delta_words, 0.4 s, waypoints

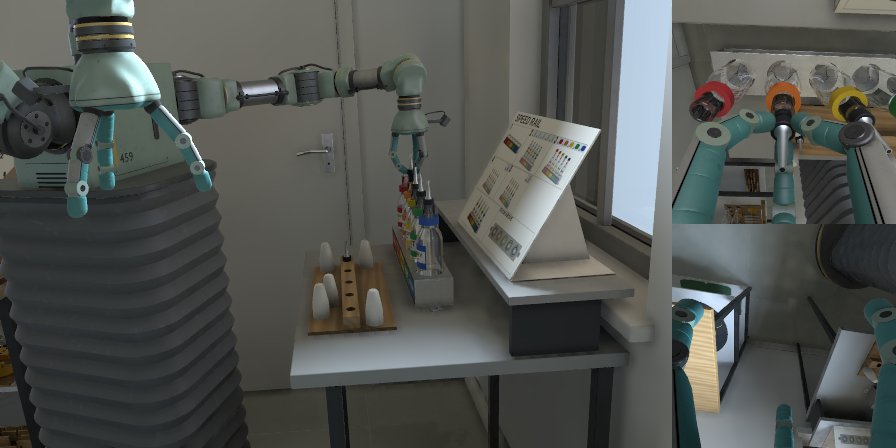R -246 116 641, 0 100 0, 34 0 94, 142, tips 0 -82 147, 71 41 147, -71 41 147. L 176 262 1439, 0 100 0, 54 0 -84, 17, tips 0 16 146, 15 -9 147, -15 -8 146. Base. Camera 516, -2 27 96, 100 7 0

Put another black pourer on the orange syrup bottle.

R right 0 L down 24 tipaway 0 close 15t500489495i486509492m513508493 B500500500
